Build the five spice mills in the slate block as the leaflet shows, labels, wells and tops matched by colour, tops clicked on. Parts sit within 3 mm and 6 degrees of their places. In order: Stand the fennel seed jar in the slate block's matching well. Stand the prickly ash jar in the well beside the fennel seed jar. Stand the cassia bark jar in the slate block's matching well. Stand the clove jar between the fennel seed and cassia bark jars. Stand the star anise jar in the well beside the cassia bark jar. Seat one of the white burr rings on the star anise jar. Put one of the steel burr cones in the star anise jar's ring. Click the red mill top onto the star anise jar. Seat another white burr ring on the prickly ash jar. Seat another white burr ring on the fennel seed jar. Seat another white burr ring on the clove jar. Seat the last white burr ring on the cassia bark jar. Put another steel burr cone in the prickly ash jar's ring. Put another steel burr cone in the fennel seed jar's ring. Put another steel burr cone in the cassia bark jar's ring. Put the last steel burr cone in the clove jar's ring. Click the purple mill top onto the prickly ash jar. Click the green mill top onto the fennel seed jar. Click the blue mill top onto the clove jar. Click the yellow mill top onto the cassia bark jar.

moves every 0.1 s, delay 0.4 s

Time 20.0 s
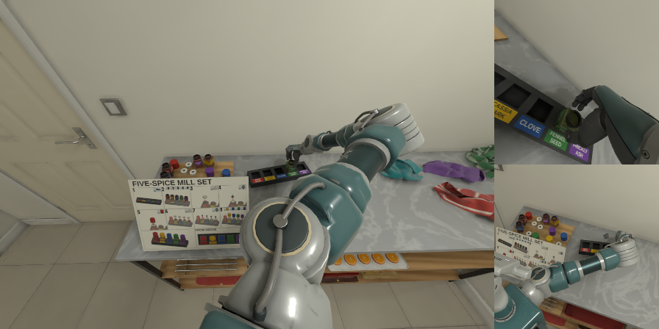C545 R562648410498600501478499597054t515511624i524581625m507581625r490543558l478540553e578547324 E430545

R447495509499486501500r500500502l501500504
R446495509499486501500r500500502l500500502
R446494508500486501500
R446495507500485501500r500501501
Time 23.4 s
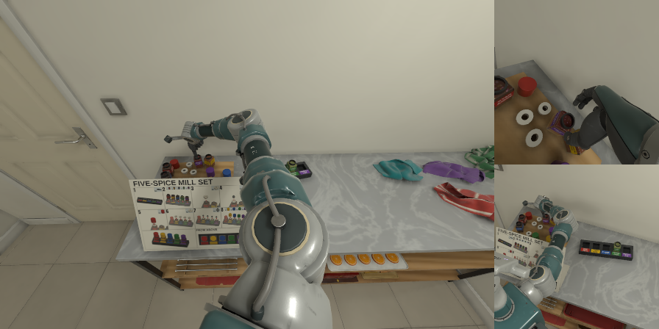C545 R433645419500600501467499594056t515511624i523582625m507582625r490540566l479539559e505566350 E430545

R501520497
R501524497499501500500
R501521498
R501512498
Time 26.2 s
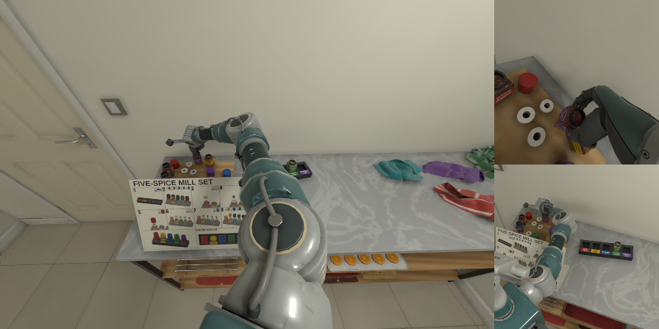C545 R433647419500600500469500595039t515520624i524573625m506573625r491540558l479540553e505567350 E430545

R536478497499495501500
R550487496498494501500r500501499
R555493496498493501500
R555496496498492500500
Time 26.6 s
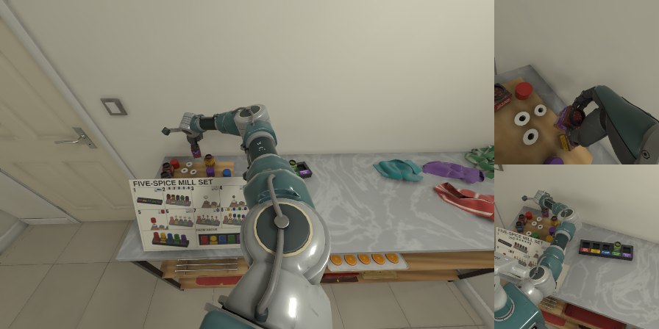C545 R436633419500600501467499594039t515520624i524573625m506573625r490542557l478541552e513561351 E430545

R554496496498492500500
R554496496498493501500
R555496496498493501500
R556497495498492501500
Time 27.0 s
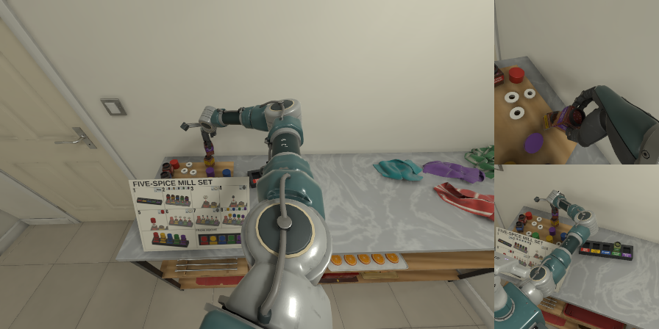C545 R460630418499600498456501590039t515520624i524573625m506573625r490542556l478542551e534558350 E430545

R555498495498492501500e534497484
R555498496498493501500e531501484
R554498496498493500500e527503484
R555498496498496500500
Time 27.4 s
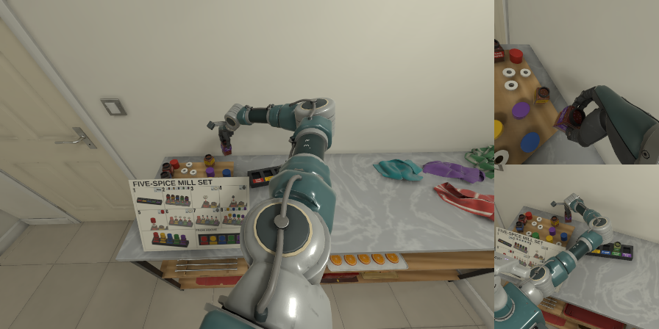C545 R484629417498600496446503584039t515520624i524573625m506573625r490542556l478542551e552554344 E430545

R555499496498500500500
R555499496498505501500
R554501496498508501500
R554501496498509500500
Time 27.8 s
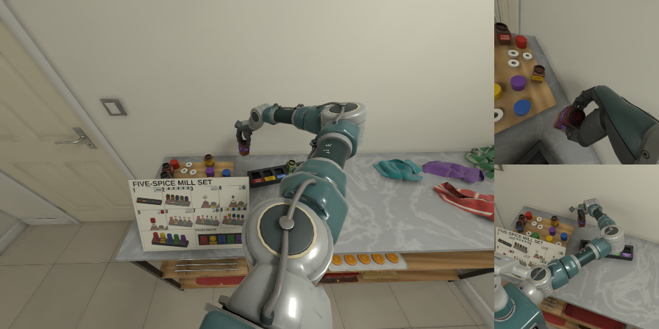C545 R507629417498600493441504580039t515520624i524573625m506573625r490542556l478542551e565554336 E430545

R554501496498509500500
R554502496498509500500
R553503497499509500500
R553502497499509500500
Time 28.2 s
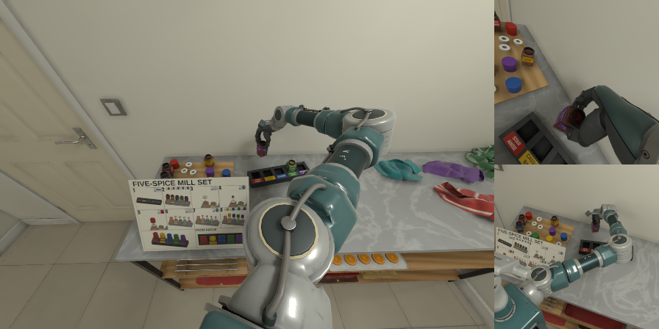C545 R531629416496599491450506586039t515520624i524573625m506573625r490542556l478542551e575554328 E430545

R554502496498509500500
R554503496498509500500
R552504497499509500500
R545508497499508500500
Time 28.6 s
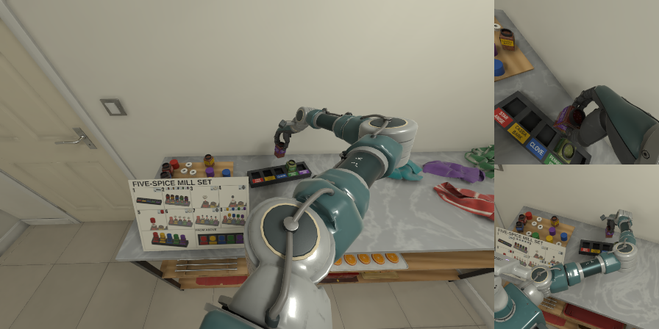C545 R555631415494599489462508592039t515520624i524573625m506573625r490542556l478542551e581556322 E430545

R536513497499507500500
R521520498
R508525499
R500525500
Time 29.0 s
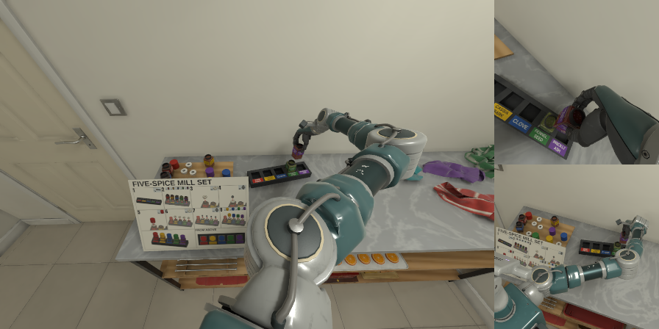C545 R574634415492599488473510596039t515520624i524573625m506573625r490542556l478542551e583561319 E430545

R498520499
R497511498
hold
hold
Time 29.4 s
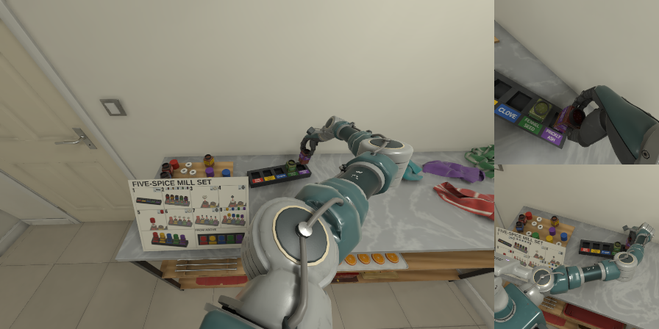C545 R580644415491599487476510597039t515520624i524573625m506573625r490542556l478542551e581569320 E430545

hold
hold
hold
hold
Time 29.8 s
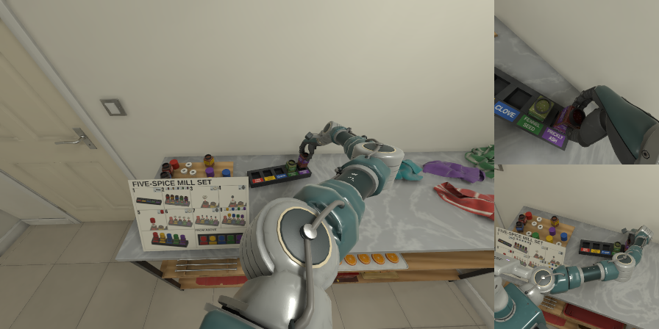C545 R580647415492599488476510596039t515520624i524573625m506573625r490542556l478542551e580571320 E430545

R496499499
hold
R497498499t503521495r500501500
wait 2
R498503498500501500500
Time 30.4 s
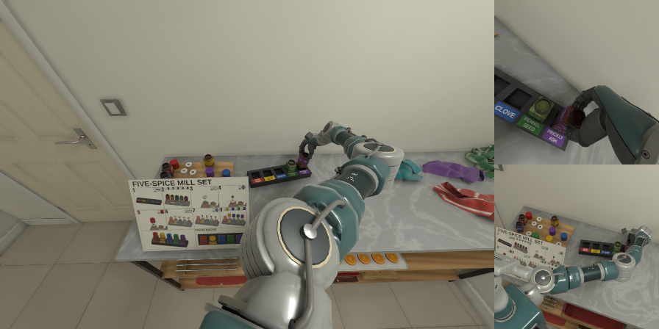C545 R580647415492599488476510596039t515520624i524573625m506573625r490542556l478542551e580571321 E430545

R498506499
R498507499
R498506499
R500503500
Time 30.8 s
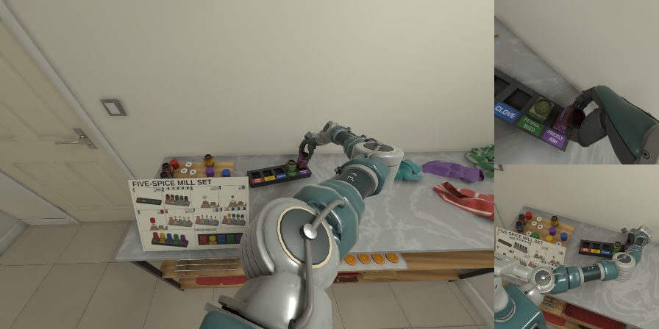C545 R580648415492599488476510597039t516519624i524573625m506573625r490543556l478542551e580571321 E430545

R500500501
R501499502
R500499502
R499500501501500500500t501521495
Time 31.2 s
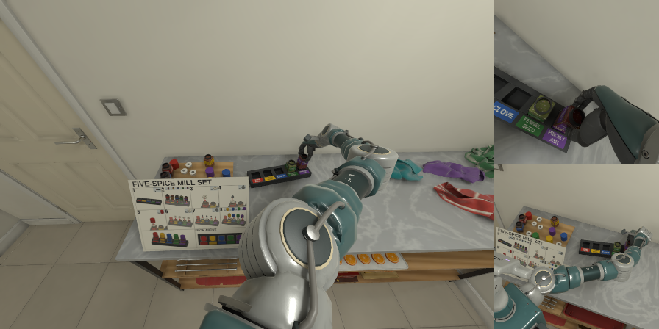C545 R580651416492599488477510597039t516519624i524573625m506573625r490543556l478542551e578573322 E430545

R498502499502500499500
R497505497504501497500
R496506495506501496500
R495507493507500496500
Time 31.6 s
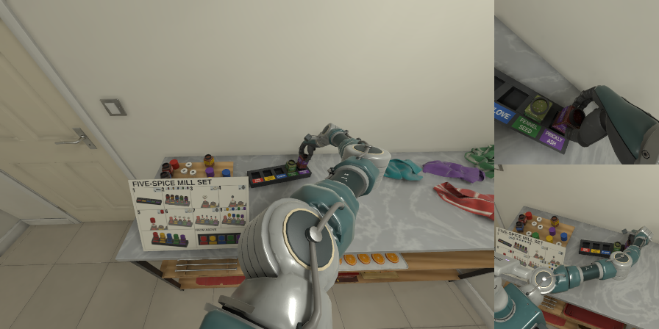C544 R581651417492599488476510597039t516519624i524572625m506572625r490543556l478542551e576575324 E430545

R494507492507500496500
R494507493506500496500
R495506495505500498500
R497504496
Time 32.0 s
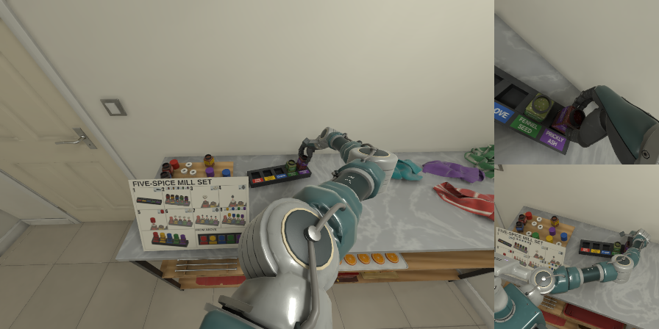C544 R580654415497600496477504597039t515519624i524572625m506572625r490543556l478542551e580574319 E430545

R498502497
hold
hold
Rt500511498i500495499m500495499
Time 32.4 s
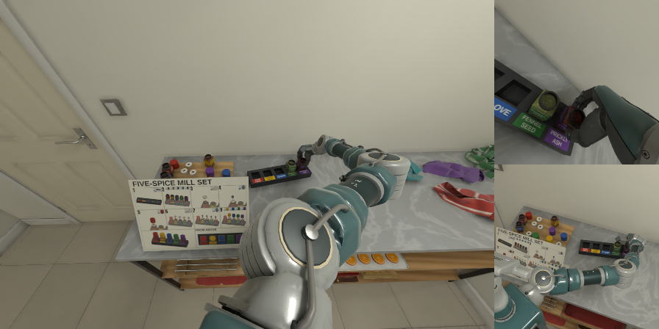C544 R579657414499600501477498597039t515519624i524572625m506573625r490543556l478542551e583574315 E430545

Rt500499500i500499500m500499500
R499500498i500501500m500501500
Rt500499500i500501500m500501500
Rt500499500i500502500m500502500
R498497498500500499500t500498500i500503500m500503500
R498487499t500493500i500509500m500508500r500498503l500499501
R496476499t500495500i500507500r500497504l501497503
R486471499i500504500m500504500r500498507l500498505e503476503
